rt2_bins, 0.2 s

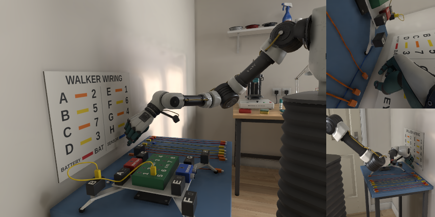R 530 -555 61, 30 -50 -81, 86 51 0, 10, tips 15 29 125, 15 65 126, 7 43 74, -10 40 66, -21 39 59. Base. Camera 881 144 324, -59 -79 -16, -80 60 -4

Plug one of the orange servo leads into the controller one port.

0 123 132 136 124 126 135 231 128 128 128 128 128 128 128 128 128 128 128 128 128 128 128 128 128 128
